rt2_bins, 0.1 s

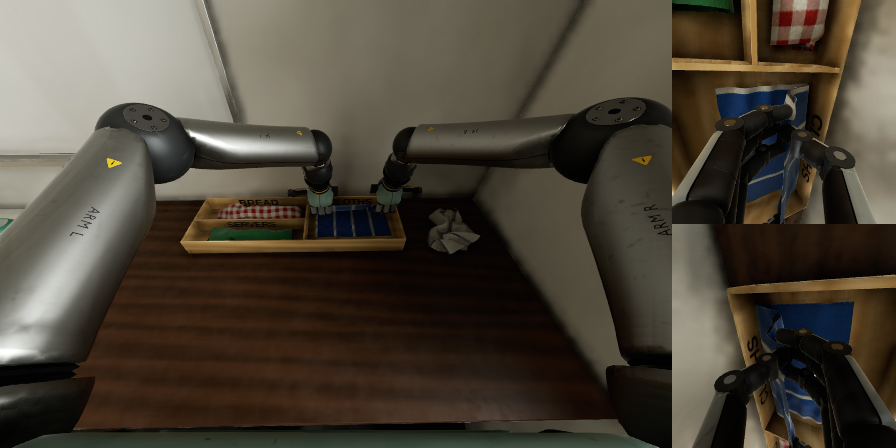R 727 -160 99, 40 1 -92, -92 -2 -40, 0, tips 0 -3 143, 23 0 143, 0 13 148, -23 4 145. L 720 47 97, 41 1 -91, 91 1 41, 0, tips 0 4 142, 23 -1 143, 0 -13 148, -23 -3 145. Base. Head 0 46. Camera 137 -1 616, 69 0 -72, 0 -100 0

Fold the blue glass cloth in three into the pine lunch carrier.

0 125 128 124 128 129 128 255 128 128 128 128 128 128 128 128 128 128 128 128 124 128 124 128 129 128 255 128 128 128 128 128 128 128 128 128 128 128 128 128 128 128 128 128
